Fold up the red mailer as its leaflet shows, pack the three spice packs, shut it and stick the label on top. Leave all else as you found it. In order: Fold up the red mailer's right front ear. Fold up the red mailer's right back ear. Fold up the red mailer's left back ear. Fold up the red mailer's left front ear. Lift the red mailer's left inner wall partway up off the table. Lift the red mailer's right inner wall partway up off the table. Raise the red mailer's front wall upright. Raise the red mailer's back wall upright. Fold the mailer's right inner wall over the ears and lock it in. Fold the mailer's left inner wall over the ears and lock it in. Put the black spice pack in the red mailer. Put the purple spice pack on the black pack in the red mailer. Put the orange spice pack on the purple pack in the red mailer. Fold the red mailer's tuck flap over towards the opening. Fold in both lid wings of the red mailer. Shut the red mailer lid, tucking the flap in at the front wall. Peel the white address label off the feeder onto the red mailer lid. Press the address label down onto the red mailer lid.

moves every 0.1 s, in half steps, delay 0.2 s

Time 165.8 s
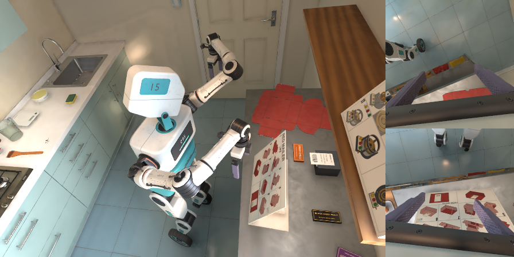C547 R515753411500600500545500589128e460698362 L497753589500600500545500590128e519694518

R503508526514508499500
R503508534518512500500e497504492
R502506544524518500500e495504489
R503506551528522501500e496512483
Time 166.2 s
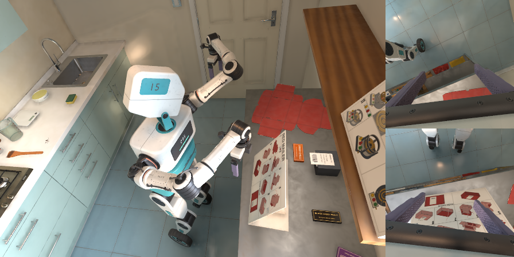C547 R516754416500600509550492586128e460700361 L497752589500600500545500590128e519694518

R504504559534524503500e498516484
R504498565538528506500e498518482
R503492569541532510500e498524480
R505484573545536512500e496524480
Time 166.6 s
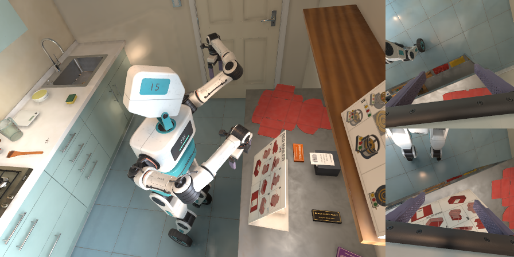C547 R516756428502595531564475572128e459702358 L497753589500600500545500590128e519694518

R509476575549540517500e494526477
R513464572554544523500e492526475
R516454566557546530500e492528475
R522446558559550534500e489530473
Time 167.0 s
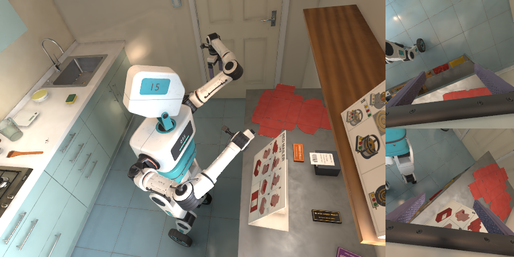C547 R518751444505579561585464539128e459707354 L497752589500600500545500590128e519694518

R529436549562552540500e489534473
R537430534566552547500e489538473
R547428517569552553500e488540475
R554430499573552557500e486542475
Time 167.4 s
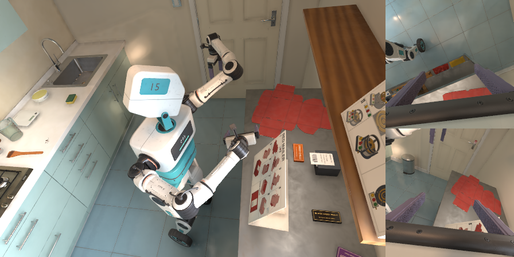C547 R523738456516547587598486489128e457713348 L497752589500600500545500590128e519694518

R560434482574552562500
R563440468576548564500
R562452458578546564500
R561466450580542566500
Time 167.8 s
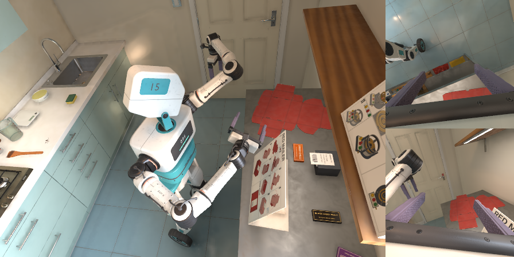C547 R535723455540509591579546460128e454721343 L497752589500600500545500590128e519694518

R556480443580540564500
R548494436578538564500
R543508432574536564500
R537522427568538563500e498548504
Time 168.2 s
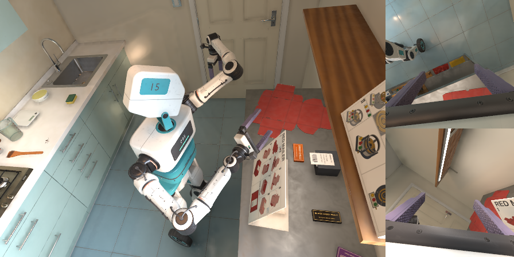C547 R548717444569487571531594486128e452733340 L497752589500600500545500590128e519694518

R530538421560538564500e496534502
R520552414552538565500e494512497
R507558406544540567500
R491560403536542566500
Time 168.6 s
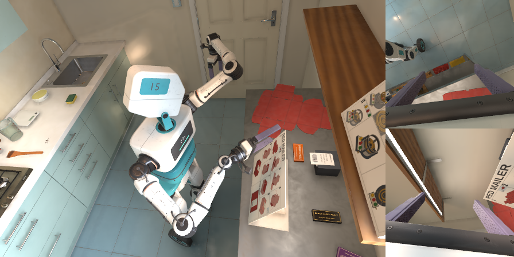C547 R556723427590499544484593534128e451742340 L497752589500600500545500590128e519693518

R473558401530544563500e486454483
R453556401526544561500e480444480
R435546405524546559500e478442482 Le498498500
R420536412521546556500e475442484
